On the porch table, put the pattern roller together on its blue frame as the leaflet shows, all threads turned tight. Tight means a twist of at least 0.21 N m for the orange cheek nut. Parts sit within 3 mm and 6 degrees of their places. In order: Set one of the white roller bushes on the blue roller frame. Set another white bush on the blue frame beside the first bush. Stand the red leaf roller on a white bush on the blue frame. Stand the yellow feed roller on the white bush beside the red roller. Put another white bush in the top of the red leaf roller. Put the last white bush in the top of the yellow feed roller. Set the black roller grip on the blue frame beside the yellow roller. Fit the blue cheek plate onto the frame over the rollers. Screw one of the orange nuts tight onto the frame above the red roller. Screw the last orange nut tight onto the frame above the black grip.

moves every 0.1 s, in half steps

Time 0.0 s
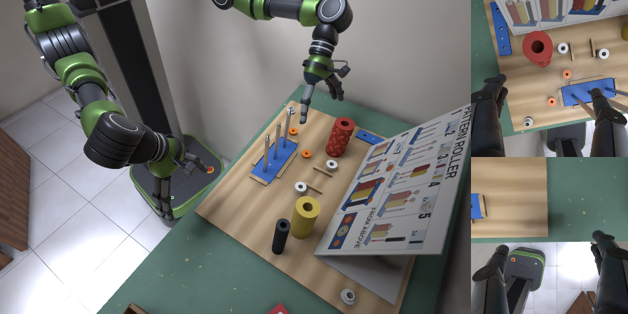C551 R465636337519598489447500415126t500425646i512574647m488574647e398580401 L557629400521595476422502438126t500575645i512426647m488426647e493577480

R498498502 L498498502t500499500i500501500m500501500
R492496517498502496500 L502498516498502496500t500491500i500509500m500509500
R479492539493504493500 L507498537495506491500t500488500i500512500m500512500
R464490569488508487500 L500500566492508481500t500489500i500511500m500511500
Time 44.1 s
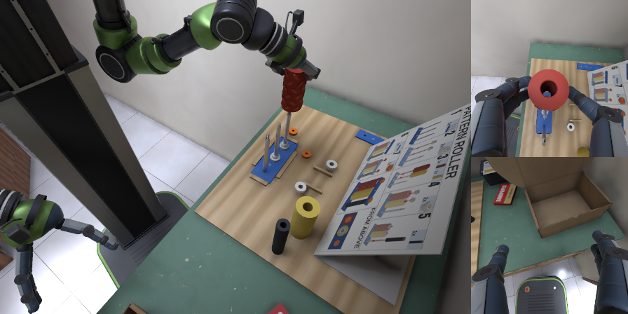C551 R421625288547571448426500432126t500425646i512574647m488574647e321573366 L534595394539576551579500439050t500533644i512466646m488465646e427589408

L498520502495500505500
L498546502
L500570502
L500592502
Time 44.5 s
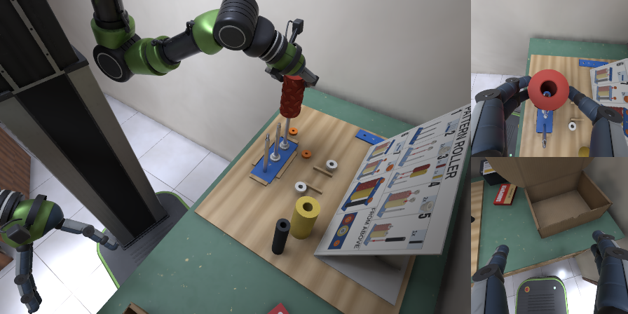C551 R421625288547571448426500432126t500425646i512574647m488574647e321573366 L534602394538578549579500439050t500533644i512466646m488465646e424589408

L498602500
L498610500500500500500
L498608498
L498598500
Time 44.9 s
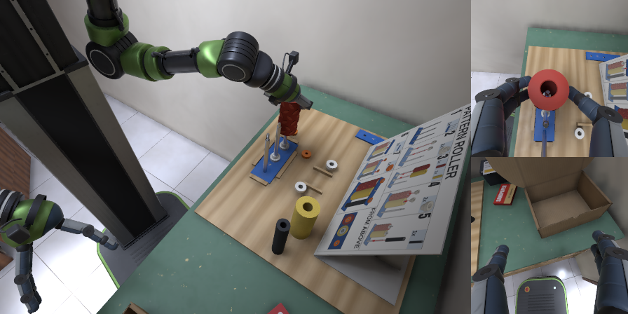C551 R421625288547571448426500432126t500425646i512574647m488574647e321573366 L534620394537578550579501439050t500533644i512466646m488465646e420588410

L498580500
L498558500
L498540500
L498530498
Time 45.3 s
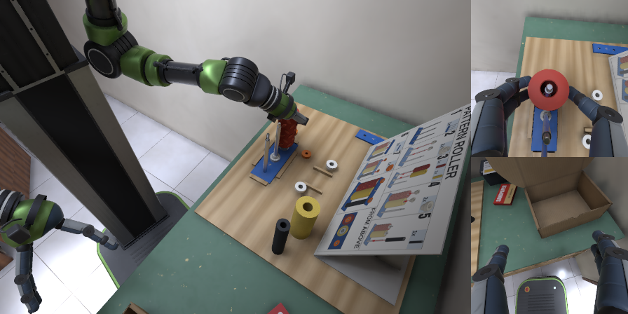C551 R421625288547571448426500432126t500425646i512574647m488574647e321573366 L534632394537578550579500439050t500533644i512466646m488465646e419587411

L498526500
hold
L500508500
hold
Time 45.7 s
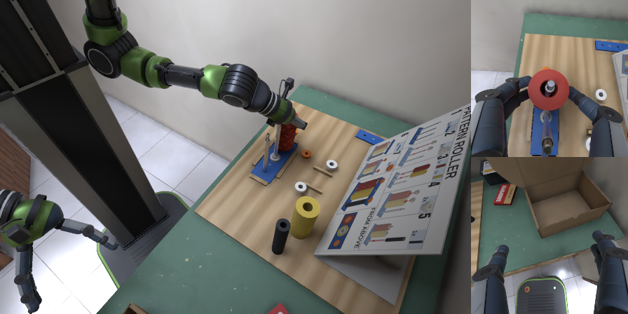C551 R421625288547571448426500432126t500425646i512574647m488574647e321573366 L534636394537578550579501439050t500533644i512466646m488465646e419587411

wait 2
Lt500483496i500516497m500515497
Lt500494499i500505499m500505499
Lt500501500i500499500m500499500
Lt500502500i500498500m500498500
Lt500503500i500497500m500497500
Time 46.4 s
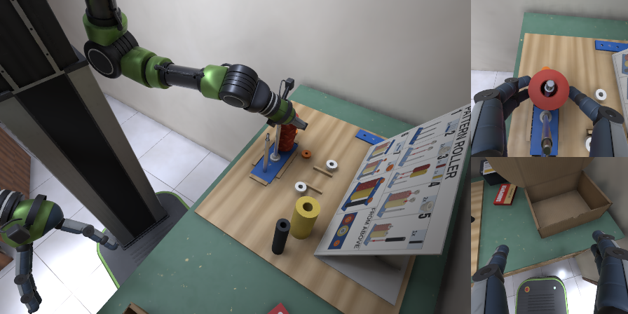C551 R421625288547571448426500432126t500425646i512574647m488574647e321573366 L534636394538578549579500439054t500535645i512464646m488464646e419587411

Lt500503500i500496500m500496500
Lt500505500i500496500m500496500
Lt500504501i500498500m500498500
hold
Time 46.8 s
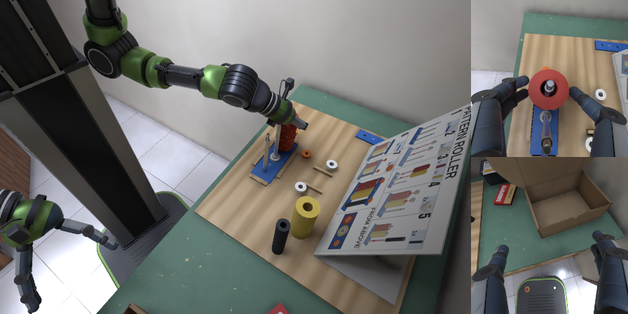C551 R421625288547571448426500432126t500425646i512574647m488574647e321573366 L534636394538578549579500439062t500539645i512460646m488460646e419587411

hold
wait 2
L491478491
L486458482
L483436476500508500500
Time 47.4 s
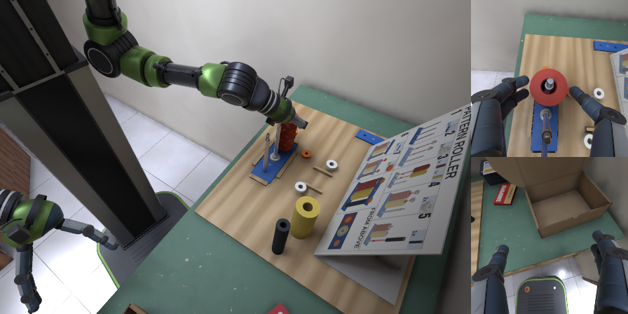C551 R421625288547571448426500432126t500425646i512574647m488574647e321573366 L533633393538578549579500439063t500541645i512460646m488460646e419587411

L485430478500516502500
L495438489500528502500
L506454501498538502500
L518466512498542502500
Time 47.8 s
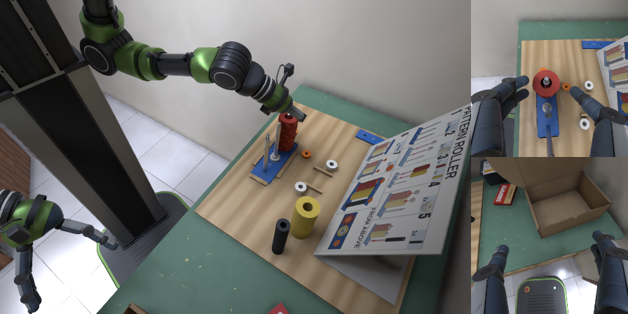C551 R421625288547571448426500432126t500425646i512574647m488574647e321573366 L531622390543579544570501428063t500541645i512460646m488460646e416586412

L529470519498544502500
L541476525498544502500
L554480529498544502500
L571486537498546502500
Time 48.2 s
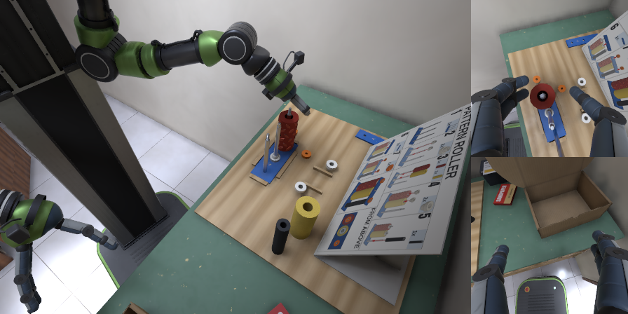C551 R421625288547571448426500432126t500425646i512574647m488574647e321573366 L538618394551580530549501413063t500541645i512460646m488460646e417587405

L584490544498546500500
L595494550498546500500
L598496554500546500500
L600496556500546502500
